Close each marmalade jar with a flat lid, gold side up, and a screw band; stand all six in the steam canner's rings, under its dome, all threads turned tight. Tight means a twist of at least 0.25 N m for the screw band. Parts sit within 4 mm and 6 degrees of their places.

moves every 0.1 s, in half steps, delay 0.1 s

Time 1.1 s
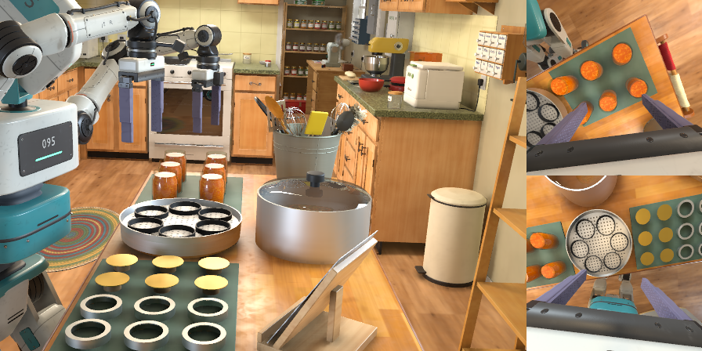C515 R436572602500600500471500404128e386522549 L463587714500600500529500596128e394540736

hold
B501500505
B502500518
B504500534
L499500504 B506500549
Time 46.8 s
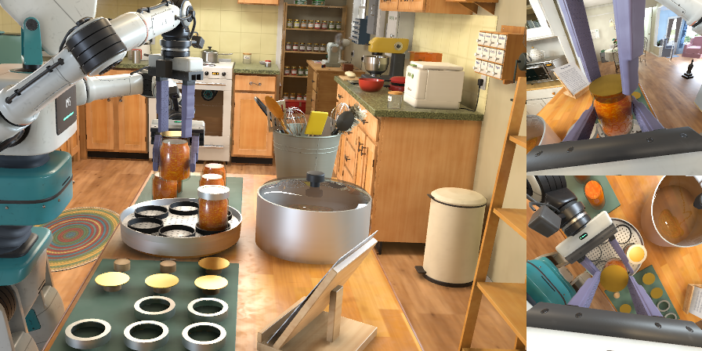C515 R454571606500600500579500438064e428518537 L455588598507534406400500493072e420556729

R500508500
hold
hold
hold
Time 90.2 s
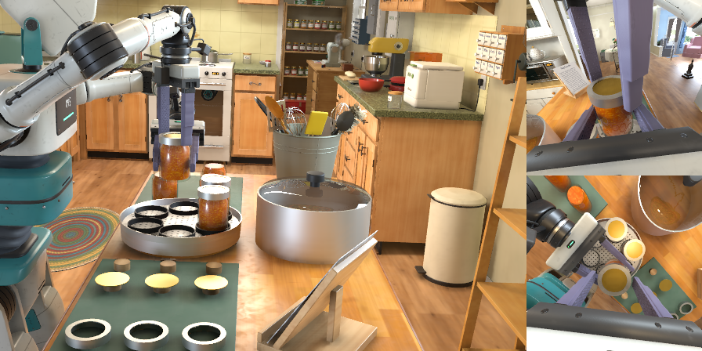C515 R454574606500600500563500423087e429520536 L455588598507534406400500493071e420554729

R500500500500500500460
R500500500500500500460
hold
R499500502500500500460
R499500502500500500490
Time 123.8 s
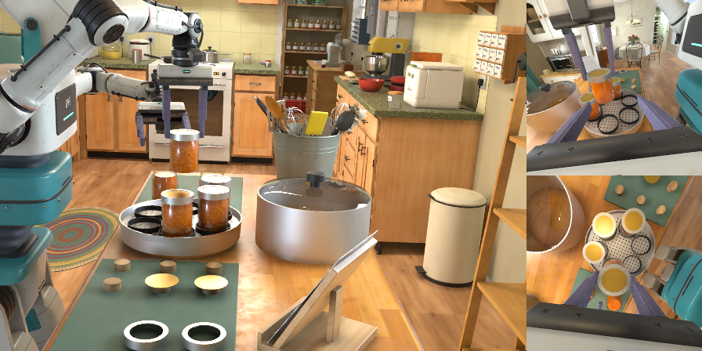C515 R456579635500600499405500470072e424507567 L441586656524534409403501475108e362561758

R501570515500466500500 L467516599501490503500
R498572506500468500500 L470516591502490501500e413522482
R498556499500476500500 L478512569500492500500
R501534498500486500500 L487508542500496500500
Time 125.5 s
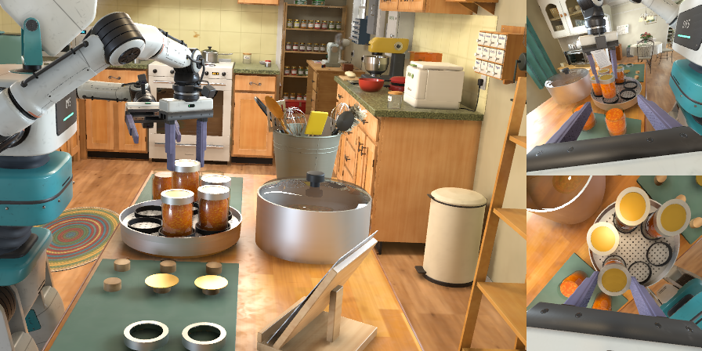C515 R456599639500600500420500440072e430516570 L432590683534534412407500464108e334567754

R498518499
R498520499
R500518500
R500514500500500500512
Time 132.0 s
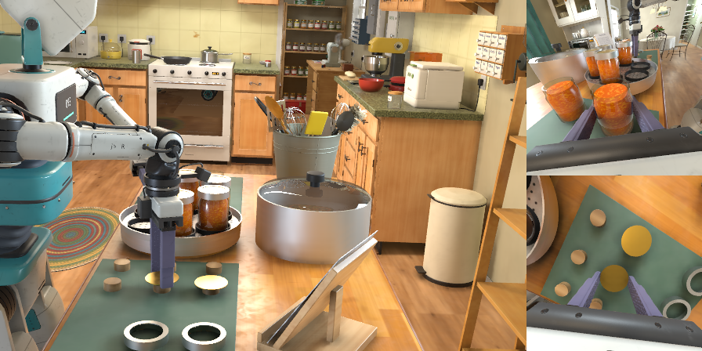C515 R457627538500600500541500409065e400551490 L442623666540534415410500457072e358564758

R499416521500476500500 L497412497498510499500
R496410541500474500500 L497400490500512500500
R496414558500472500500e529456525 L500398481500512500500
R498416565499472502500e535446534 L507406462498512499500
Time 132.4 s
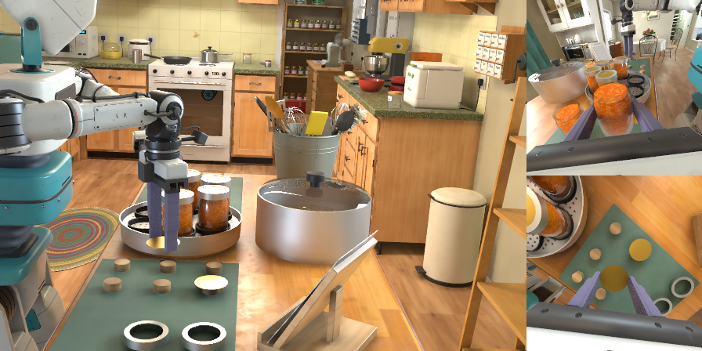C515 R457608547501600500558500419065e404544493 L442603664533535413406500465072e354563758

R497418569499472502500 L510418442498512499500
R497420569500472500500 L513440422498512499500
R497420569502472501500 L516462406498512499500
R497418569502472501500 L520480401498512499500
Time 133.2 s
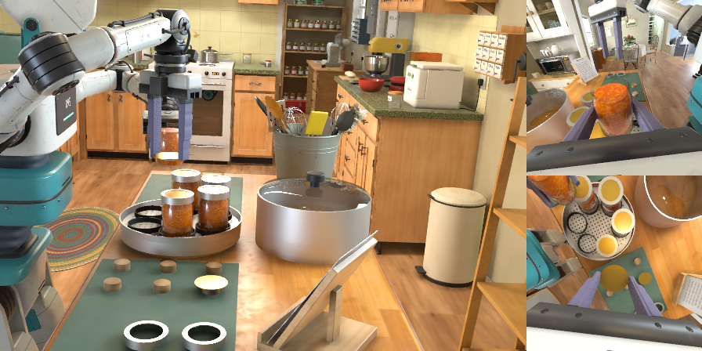C515 R455572578500600499587500451065e418522516 L449588624516535407401500483072e396555749

R496460596502470501500e531466575 L521498399498510499500
R495478598502470501500e531476575 L522498404498508499500
R497492592503474499500e528484571 L520498414500508500500
R496500571503482499500 L515500435500506500500
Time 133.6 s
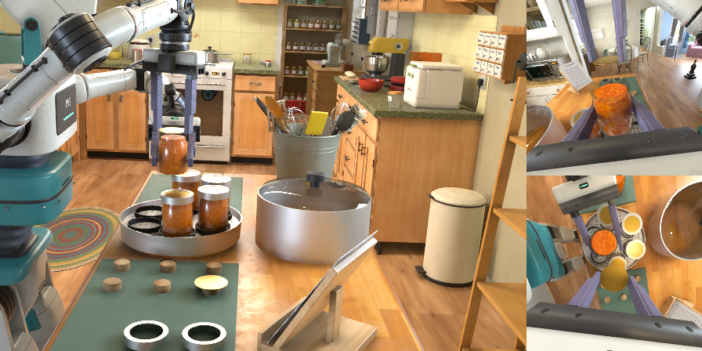C515 R454566597499600499595500470065e423516529 L453587605509534406400500490072e412553737

R497502544501488498500 L510500461
R499502521 L506500483
hold
R500500500502500501500 L502500501500500500500
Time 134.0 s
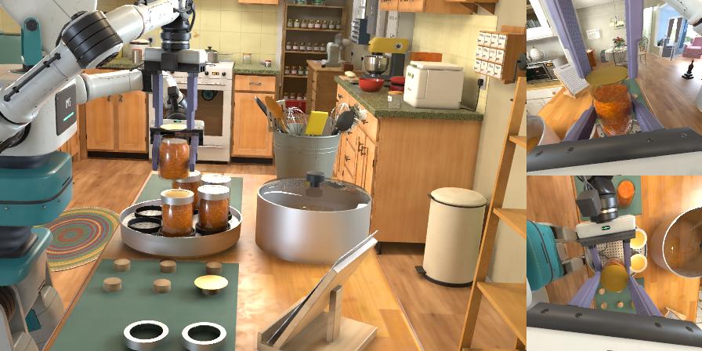C515 R454567606500600500597500477065e426515538 L454588597507534406400500492072e420553729

hold
hold
R500506500
R499514502
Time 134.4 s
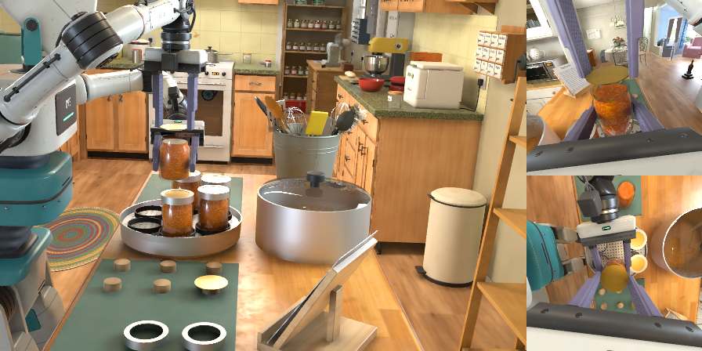C515 R454567606500600500597500478065e426515537 L454588598507534406400500493072e420553729

R499520502
R499522502
R500518500
R500514500500500500519
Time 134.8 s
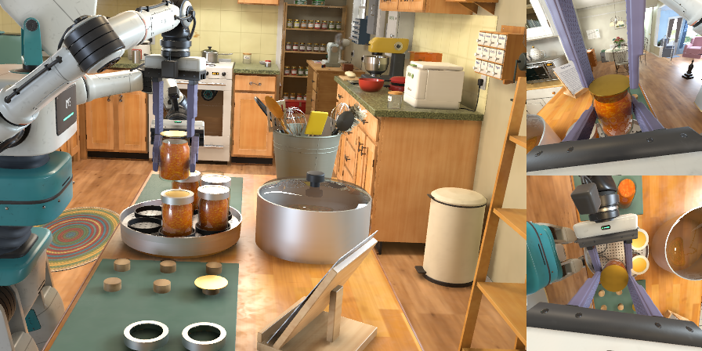C515 R454571606500600500597500477065e427517537 L455588598507534406400500492072e420553729

hold
hold
hold
hold
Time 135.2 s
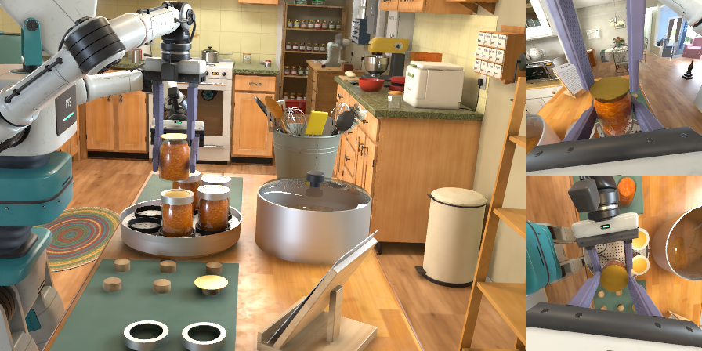C515 R454572606500600500597500477084e428518537 L455588597507534406400500492072e420553729

hold
R500498500
R500484500
R500470494500498500503
R500466464500492500500e483490477
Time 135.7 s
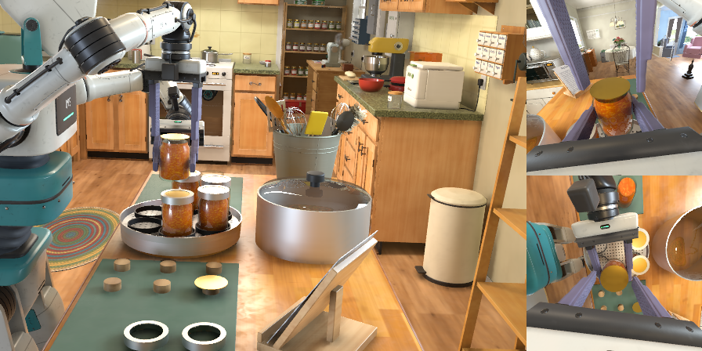C515 R454570606500600500597500478087e427517537 L455588598507534406400500492072e420553729

R501470430500484500500
R502488405500476500500
R503510397500474500500
R503528397498474499500e471540420
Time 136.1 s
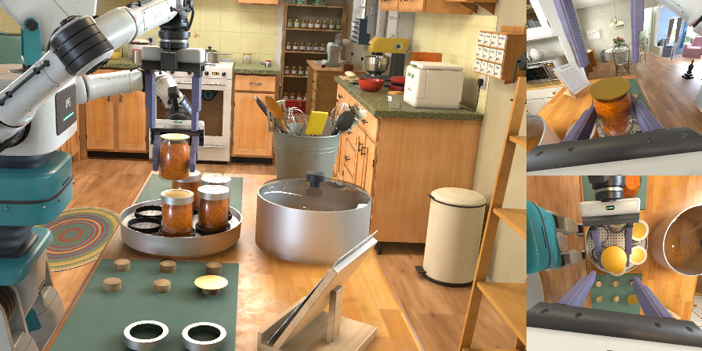C515 R455566590500600501600500491087e422521522 L454588598507534406400500492072e420553729

R502538399498472499500e465540424
R501544401499472502500
R503548401499474502500
R503550403498474499500 L500498500
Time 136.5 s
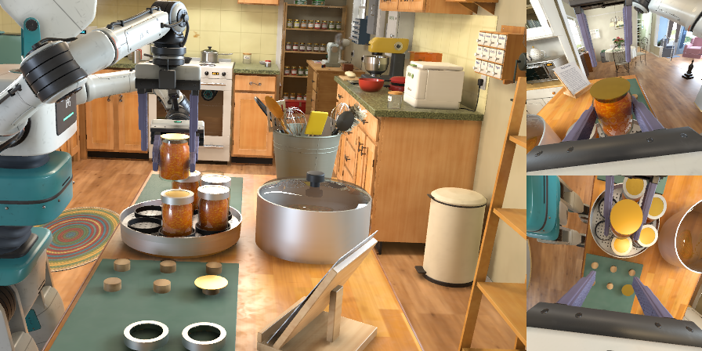C515 R455575567500600501599500513087e415532505 L454588598507534406400500492072e420553729

R502548405498474499500
R502548405498474499500e452544451
R503550403498472499500e450542457
R503550403498472499500e451542464
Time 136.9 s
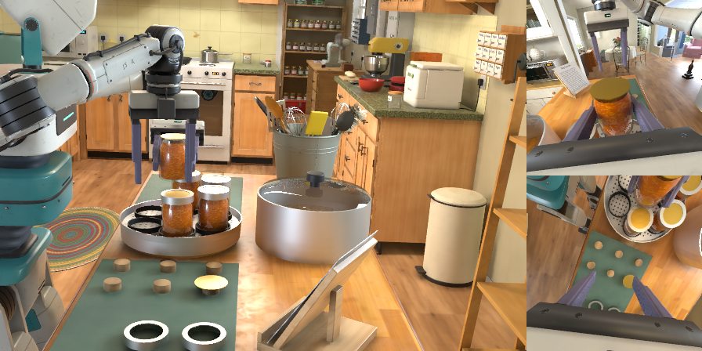C515 R456586546500600501595500533087e404543494 L455588598507534406400500492072e420553729

R503548403498474499500
R503546403500474500500
R503550403500474500500
R504550404498474499500
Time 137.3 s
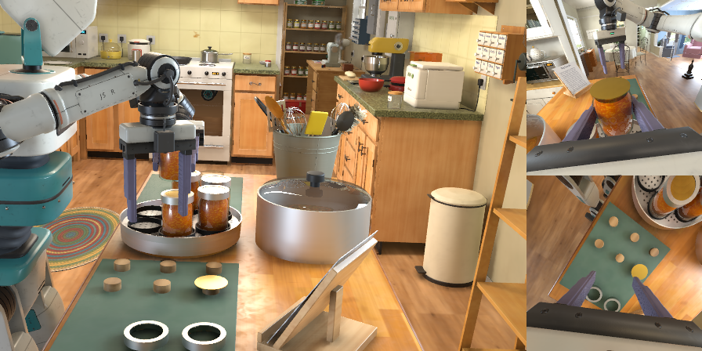C515 R457597524500600501586500551087e393552487 L454588598507534406400500492072e420553729

R503548403498472499500
R502548405498472499500
R504550406498474499500
R504558417498474499500
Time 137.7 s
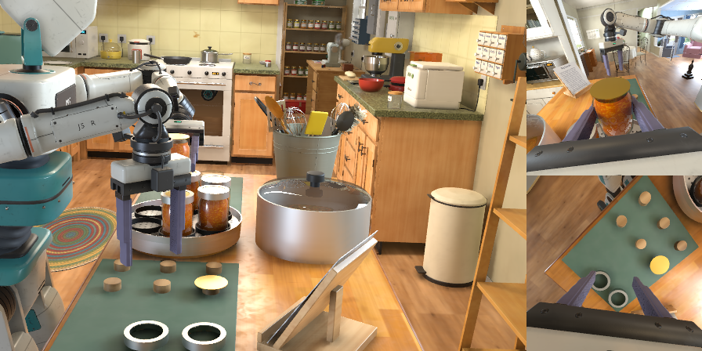C515 R458608503499600501573500568087e386557485 L454588598507534406400500492072e420553729

R503562433498474499500
R501552460499480497500
R499538485499488497500
R499520497498494499500
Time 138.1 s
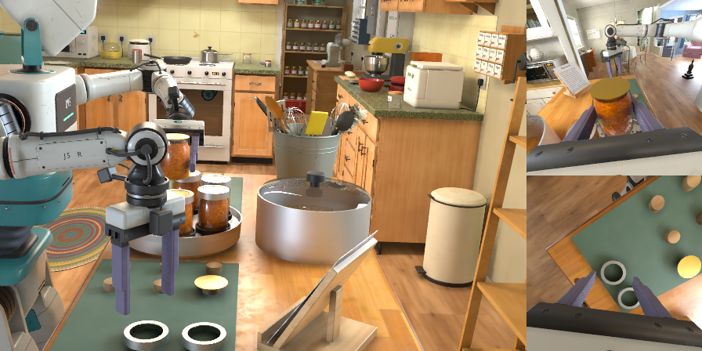C515 R458619491500600501562500579087e384559484 L455588598507534406400500492072e420553729

hold
hold
hold
R500512500
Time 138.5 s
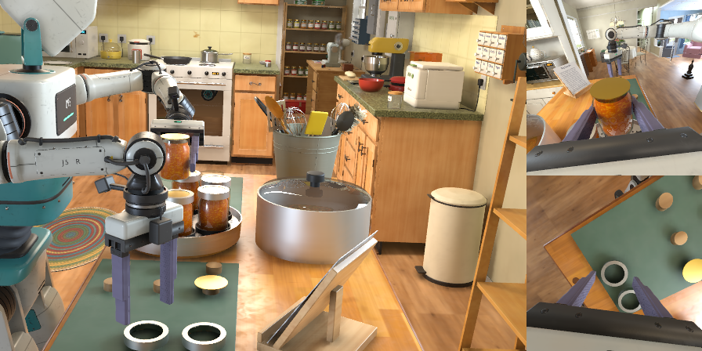C515 R458622490500600500560500580087e384560484 L455588598507534406400500492072e420553729

R502526501
R502540501
R502544501
R500540500
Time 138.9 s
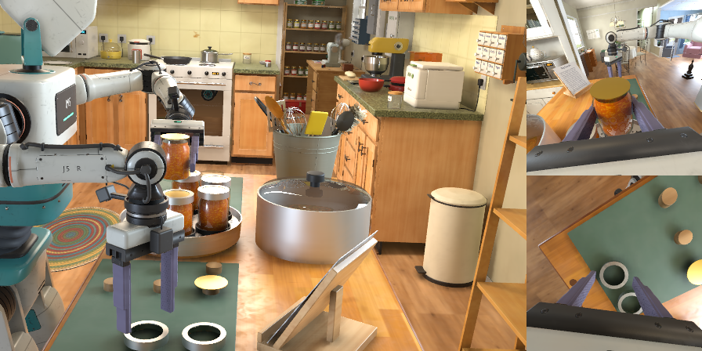C515 R459629490499600500560500580087e384561484 L455588598507534406400500492072e420553729

R500530500
R500516500
hold
hold
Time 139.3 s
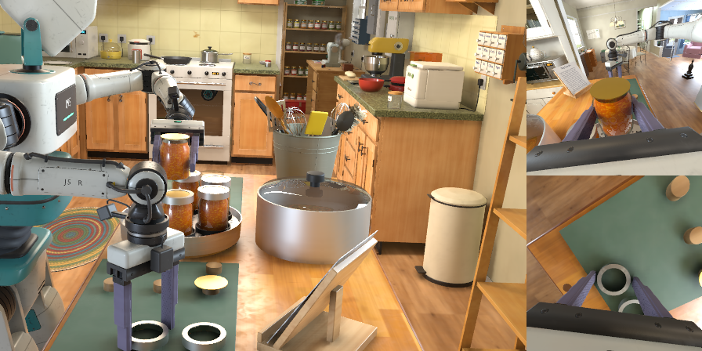C515 R459634490500600500560500580087e384561484 L455588598507534406400500492072e420553729

R498500499500500500460
R498500499500500500460
R500500500500500500460
R500500500500500500460
R500498500500498500490
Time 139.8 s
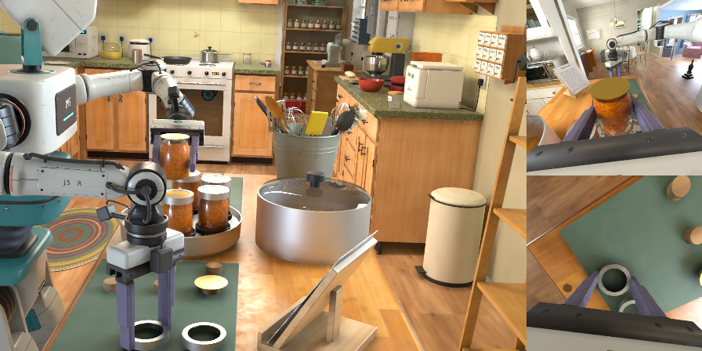C515 R459634490500600500560500580073e384561484 L455588598507534406400500492072e420553729

R500484500500494500490
R499464504500490500490
R499442521500480500500
R500428542500470500500
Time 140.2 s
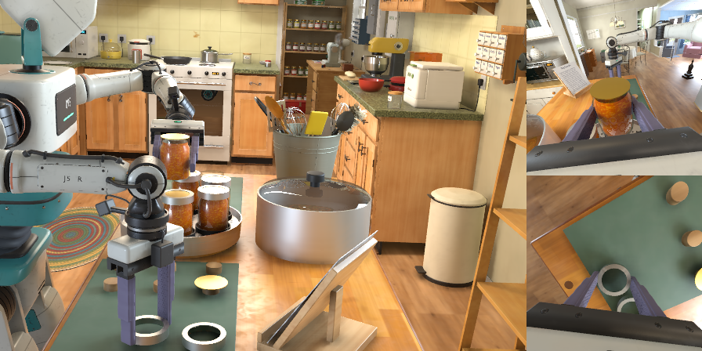C515 R459629491500600500554500584073e384560484 L455588597507534406400500492072e420553729

R498440571500466500500
R496458594500466500500e519484507
R495464604502468501500e528478510
R497460605502468501500
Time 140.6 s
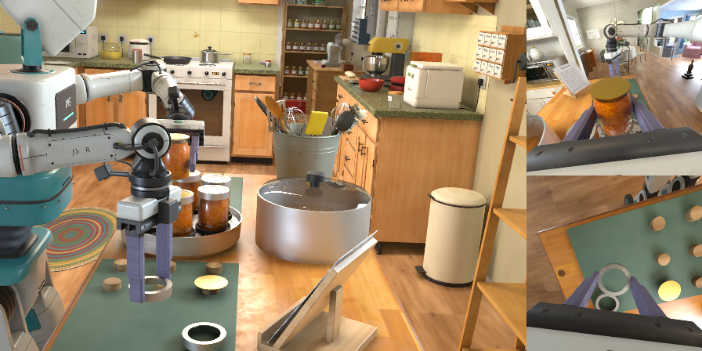C515 R458618505501600499534501594073e386558485 L454588598507534406400500492072e420553729

R496454601501466503500
R497448599501466503500
R496442594502468501500
R495436592502468501500e546460525
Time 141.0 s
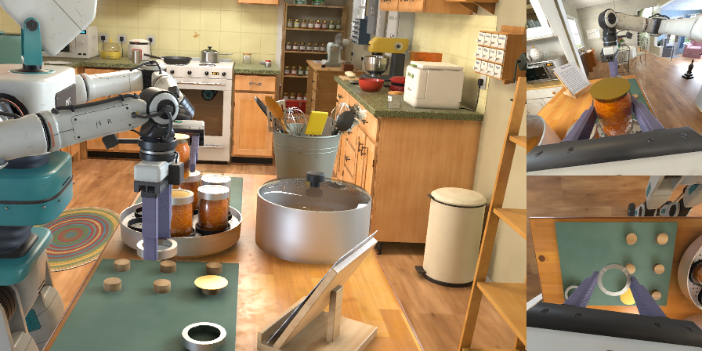C515 R457606530500600499506501600073e398551489 L455588598507534406400500492072e420553729

R496432590502468501500
R496430588502468501500
R498430584502468501500
R498428584500466500500
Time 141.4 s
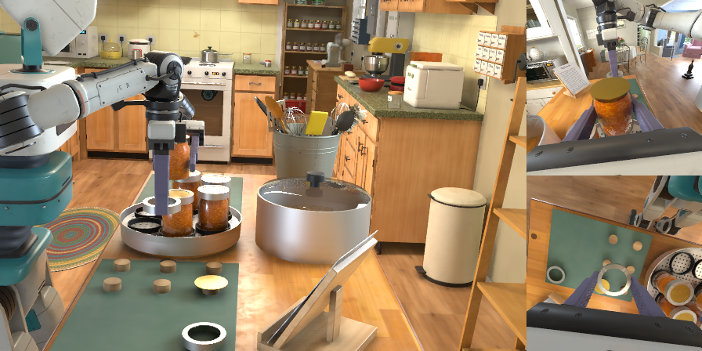C515 R456590550500600500481500598073e409542497 L455588598507534406400500492072e420553729

R498428584500468500500e544446554
R498428584500468500500e541446557
R496432588502468501500e541452563
R495440592502466501500e539456569
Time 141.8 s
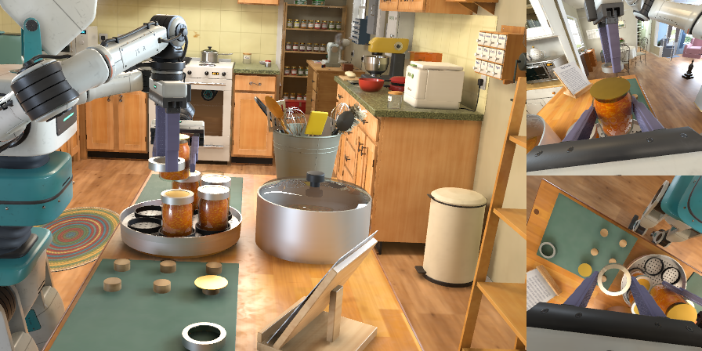C515 R456576566500600499460501592073e417533507 L454588598507534406400500492072e420553729

R497456597500466500500e538462573
R497470605501466498500e538468579
R496488607503468499500e536478579
R497500599502470501500e531486575
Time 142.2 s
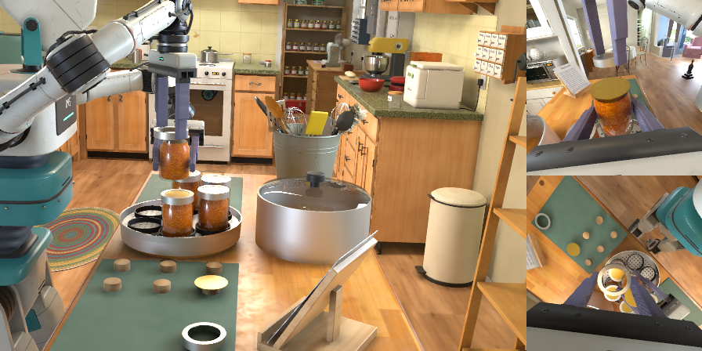C515 R454566591500600499435501576073e427523529 L455588598507534406400500492072e420553729

R497504573500478500500
R498504546501486498500
R499502521503494499500
hold
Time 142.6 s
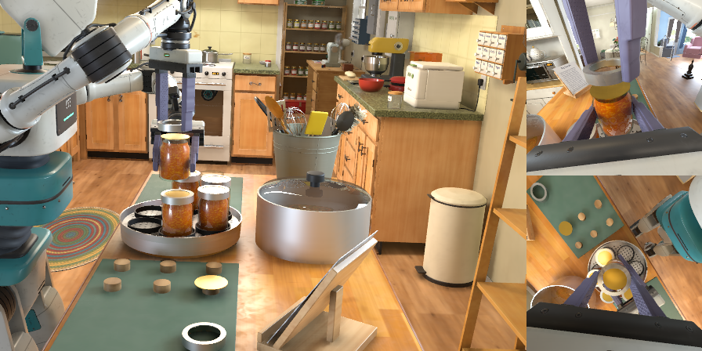C515 R454566605500600499425501566073e431521538 L455588598507534406400500492072e420553729

hold
hold
R500502500500498500500
R500508500500492500500
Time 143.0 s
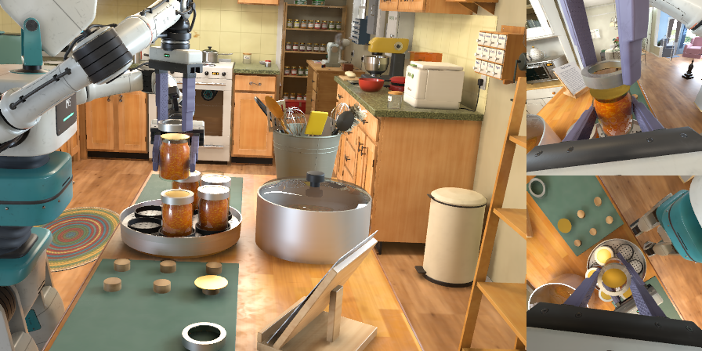C515 R454566606500600500424500565073e431522538 L455588598507534406400500492072e420553729

R500514500500486500500
R502520501500484500500
R502520501500484500500
R500516500500486500500
